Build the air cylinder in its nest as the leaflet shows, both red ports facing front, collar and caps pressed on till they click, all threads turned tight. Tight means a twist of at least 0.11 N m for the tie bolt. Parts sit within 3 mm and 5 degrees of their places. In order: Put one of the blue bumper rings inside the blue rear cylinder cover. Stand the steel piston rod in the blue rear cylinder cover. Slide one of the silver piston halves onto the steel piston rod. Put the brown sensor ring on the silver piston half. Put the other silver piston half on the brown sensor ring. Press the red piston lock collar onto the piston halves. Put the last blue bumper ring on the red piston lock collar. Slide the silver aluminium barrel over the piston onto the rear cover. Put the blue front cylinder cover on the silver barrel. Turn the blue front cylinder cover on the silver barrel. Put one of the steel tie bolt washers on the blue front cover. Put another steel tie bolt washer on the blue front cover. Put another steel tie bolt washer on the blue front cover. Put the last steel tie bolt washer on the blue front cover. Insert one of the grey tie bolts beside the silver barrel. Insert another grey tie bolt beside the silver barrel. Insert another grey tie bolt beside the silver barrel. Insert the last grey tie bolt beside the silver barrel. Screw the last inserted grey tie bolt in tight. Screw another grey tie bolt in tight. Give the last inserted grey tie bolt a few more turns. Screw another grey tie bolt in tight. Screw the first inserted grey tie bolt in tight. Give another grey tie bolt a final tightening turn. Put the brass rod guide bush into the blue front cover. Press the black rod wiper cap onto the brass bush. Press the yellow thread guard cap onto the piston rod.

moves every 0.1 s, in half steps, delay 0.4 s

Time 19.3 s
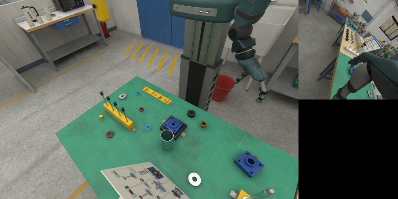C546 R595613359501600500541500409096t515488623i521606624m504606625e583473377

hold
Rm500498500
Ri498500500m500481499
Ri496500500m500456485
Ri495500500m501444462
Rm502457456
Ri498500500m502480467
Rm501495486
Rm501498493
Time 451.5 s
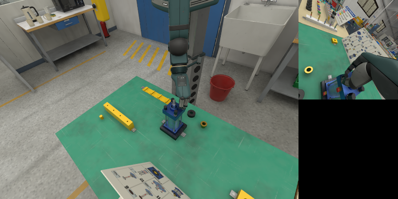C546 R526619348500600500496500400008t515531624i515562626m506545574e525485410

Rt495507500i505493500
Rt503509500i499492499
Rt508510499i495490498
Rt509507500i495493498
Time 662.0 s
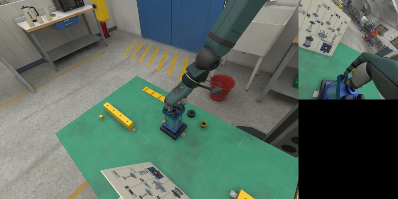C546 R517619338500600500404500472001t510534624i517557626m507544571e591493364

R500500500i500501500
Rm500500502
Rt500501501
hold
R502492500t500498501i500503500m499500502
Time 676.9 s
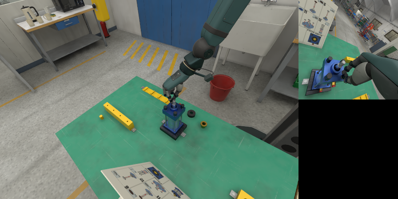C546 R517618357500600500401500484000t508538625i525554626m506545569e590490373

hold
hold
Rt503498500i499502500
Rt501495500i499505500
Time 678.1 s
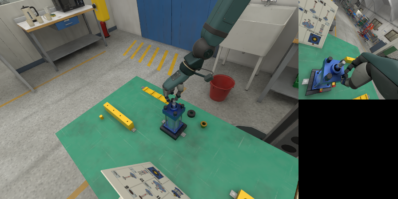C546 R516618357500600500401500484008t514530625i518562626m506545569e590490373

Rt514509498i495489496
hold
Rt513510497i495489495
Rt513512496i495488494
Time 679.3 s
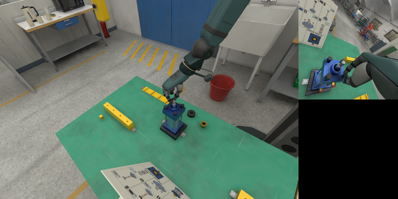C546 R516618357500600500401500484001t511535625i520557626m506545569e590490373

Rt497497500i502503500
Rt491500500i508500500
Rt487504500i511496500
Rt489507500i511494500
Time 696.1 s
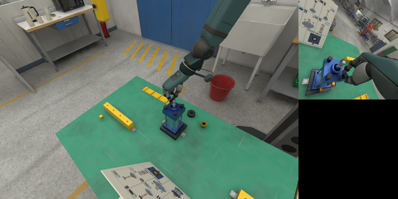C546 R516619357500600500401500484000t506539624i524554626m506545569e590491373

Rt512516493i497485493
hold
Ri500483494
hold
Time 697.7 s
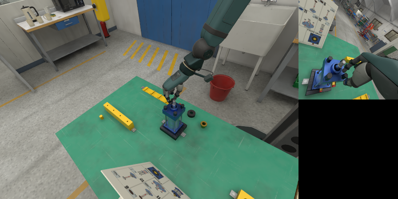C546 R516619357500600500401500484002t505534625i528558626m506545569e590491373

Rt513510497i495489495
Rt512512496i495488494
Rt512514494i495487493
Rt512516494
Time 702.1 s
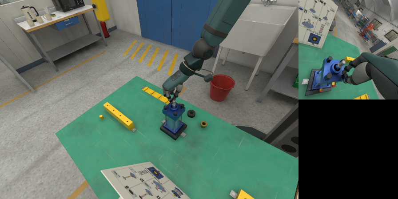C546 R516619357500600500401500484000t508537625i525554626m506545569e590491373

hold
hold
Rt504499500i498502500
Rt504496500i498505500
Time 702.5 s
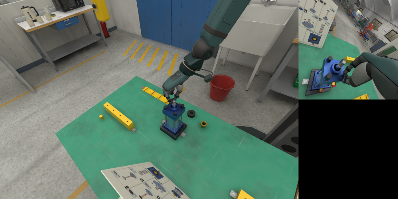C546 R516619357500600500401500484001t512535625i520557626m506545569e589491373

Rt502496500i498505500
Rt496497500i503503500
Rt490501500i508499500
Rt487505500i512496500
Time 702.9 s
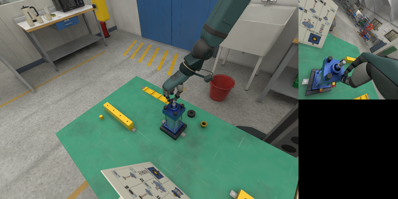C546 R516619357500600500401500484002t515534624i517558626m506545569e589491373

Rt490507500i509494500
Rt498509499i503492499
Rt507512498i496487497
Rt513515497i493484495
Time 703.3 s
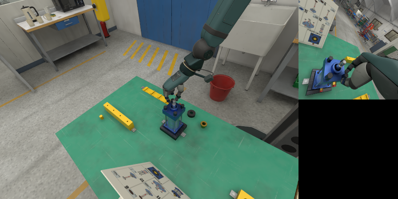C546 R517619357500600500401500484008t515531625i517562626m506545569e589491373

Rt514509498i494489496
hold
R500500502t513510497
Rt513513496
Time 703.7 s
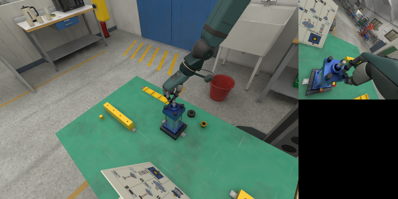C546 R517619357500600500401500484000t505539624i527554626m506545569e589491373

Rt512514495i497486494
Rt511515494i496485493
Rt510516494
Rt509517493i498483493
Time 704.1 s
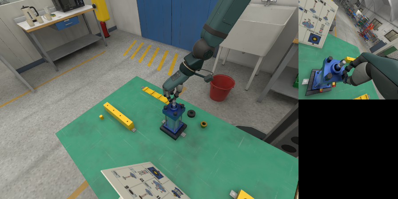C546 R516619357500600500401500484000t509536625i523555627m506545569e590491373

Rt508518493
Rt503500500i499501500
Rt502497500i498504500
Rt501495500i498505500
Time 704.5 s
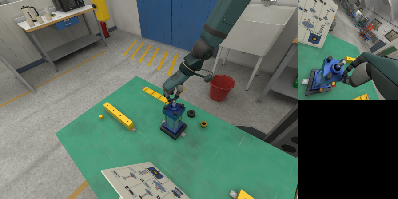C546 R516619357500600500401500484001t514535625i518558626m506545569e589491373

Rt498496499i501503499
Rt492499500i507501500
Rt487504500i511497500
Rt487507500i511494500
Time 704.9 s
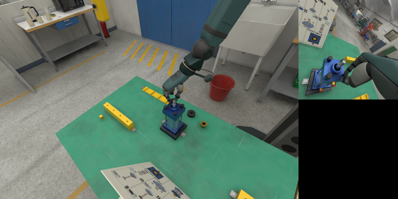C546 R517619357500600500401500484004t517533625i516560627m506545569e589491373

Rt494508499i505492499
Rt504511499i498489498
Rt512514497i494485495
Rt513514497i494485495
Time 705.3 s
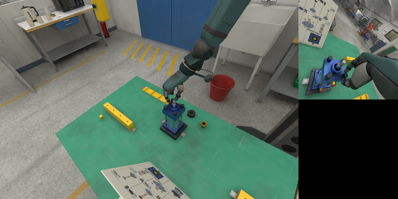C546 R517619357500600500401500484008t510531625i522562626m506545569e589491373

Rt514508498i495489496
Rt513508498
Rt513510497i494488495
Rt513512496i495487494
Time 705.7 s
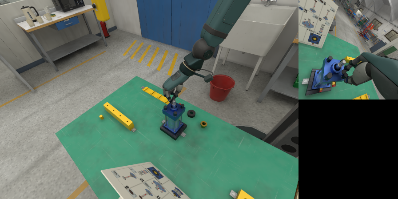C546 R516619357500600500401500484000t506540624i526554626m506545569e589491373

Rt512514494
Rt512516494i497485493
Ri497484493
hold
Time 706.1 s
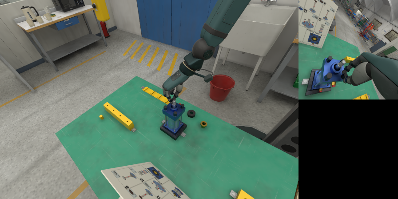C546 R516619357500600500401500484000t508537625i524555626m506545569e589491373

Rt510518493
Rt504498500i499502500
Rt503495499i500505500
Rt500495500
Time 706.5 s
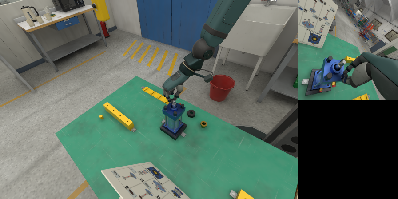C546 R516619357500600500401500484000t511535625i519557626m506545569e589491373

R500500500t495497500i505502500
Rt489502500i510499500
Rt487506500i512495500
Rt491507500i508494500
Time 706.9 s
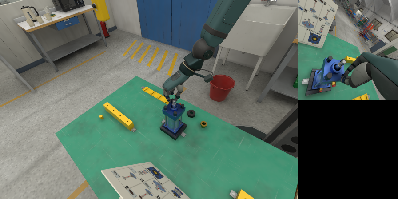C546 R517619357500600500401500484005t517533625i515560626m506545569e589491373

Rt500509499i501491498
Rt509513498i495486496
Rt513515496i493484494
Rt513509498i494489496
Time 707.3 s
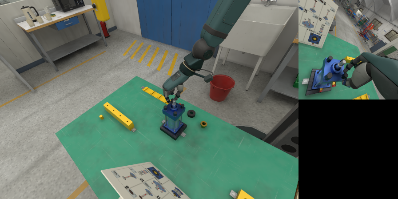C546 R516619357500600500401500484006t508532625i525561626m506545569e589491373

Rt513509498
Rt513510497
Rt512513496i496488495
Rt512514495i496487494
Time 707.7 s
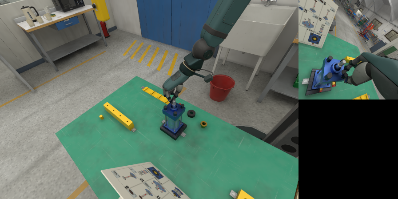C546 R516619357500600500401500484000t507539624i526553626m506545569e589491373

Rt511516494i496486493
Rt511517493i497484493
hold
Ri501483494
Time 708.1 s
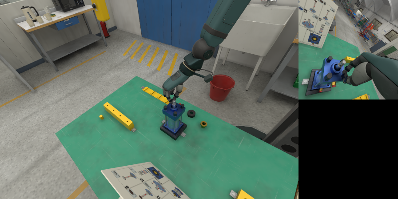C546 R516619357500600500401500484000t509536625i523555626m506545569e589491373

Rt503499499i500501500
Rt502496500i500504500
Rt500495500i499505500
Rt496497500i503503500
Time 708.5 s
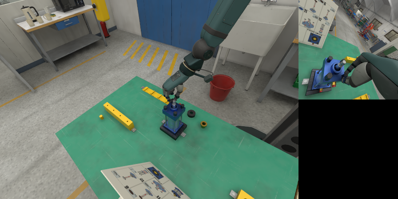C546 R516619357500600500401500484002t515534625i516558626m506545569e589491373

Rt491500500i508500500
Rt487504500i512496500
Rt488507500i510494500
Rt496509499i504492499
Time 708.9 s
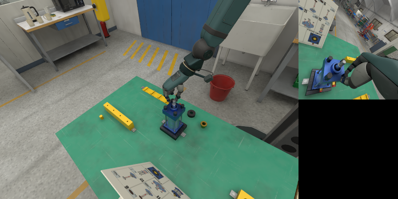C546 R516619357500600500401500484006t518531624i516561626m506545569e589491373

Rt506512498i497488497
Rt512515497i493485495
Rt514509499i494489496
hold
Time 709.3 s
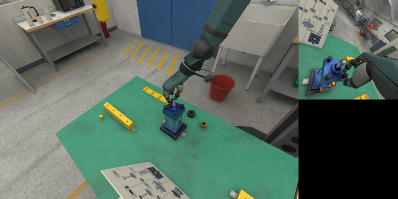C546 R516619357500600500401500484004t505533625i527559626m506545569e589491373

Rt513509497
Rt513511496i496488495
Rt513513495i496487494
Rt512514494i495486493
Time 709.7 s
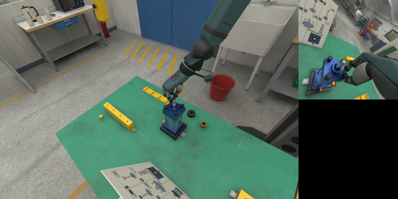C546 R516619357500600500401500484000t506539624i526553626m506545569e589491373

Rt512516494
hold
Ri500483494
Rt505500500i499501500
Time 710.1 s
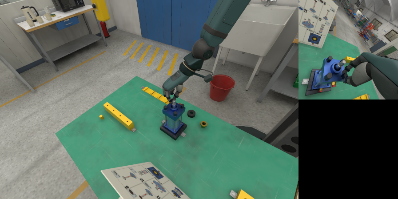C546 R516619357500600500401500484000t509537624i523555626m506545569e589491373

Rt504497499i499503500
Rt502495500i499505500
Rt499497500i501503500
Rt493499500i506501500
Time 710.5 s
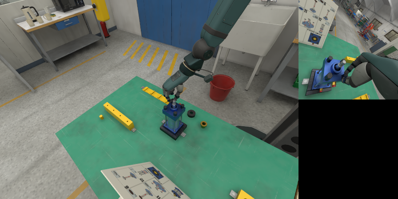C546 R516619357500600500401500484002t514535625i517558626m506545569e589491373

Rt488503500i510498500
Rt487506500i511495500
Rt493507500i507493500
Rt502510499i500490498
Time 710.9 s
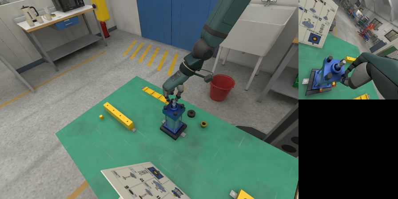C546 R516619357500600500401500484008t517531625i516562626m506545569e589491373

Rt510514498i494485496
Rt513515496i493484494
Rt514509498i495489496
Ri495489495
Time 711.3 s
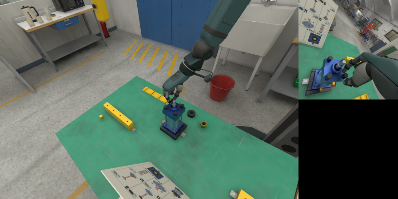C546 R516619357500600500401500484003t505534625i527559626m506545569e589491373

Rt513510497
Rt512512496i495487494
Rt512514494
Rt512516493
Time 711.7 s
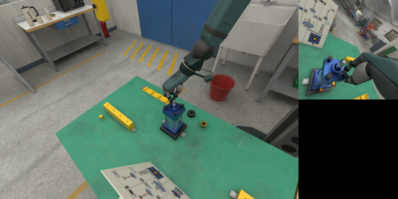C546 R516619357500600500401500484000t507539624i525553626m506545569e589491373

Ri498484493
hold
hold
Rt504499500i497502500
